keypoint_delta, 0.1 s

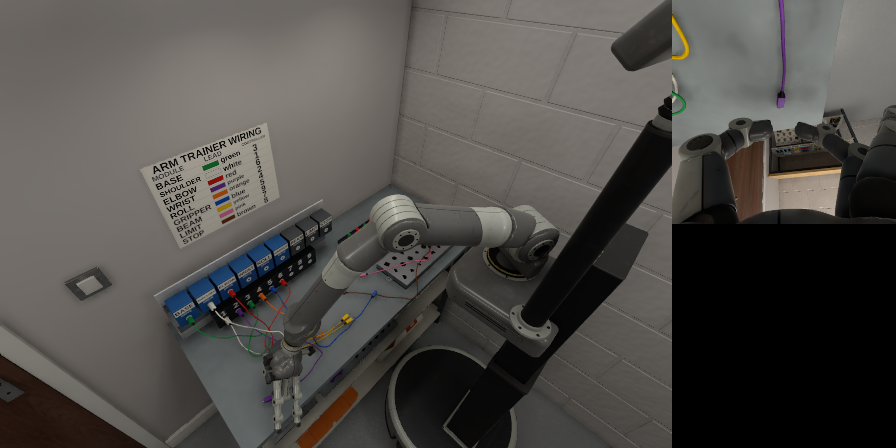R -218 1017 379, -40 86 -32, 49 -10 -87, 26, tips 0 -26 158, 30 125 157, 0 24 160, -30 125 157. Base. Camera 1084, -1 67 74, 100 2 0

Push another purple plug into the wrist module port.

R495521492501500500494501506t500500500m500501500r500501500 B500500500
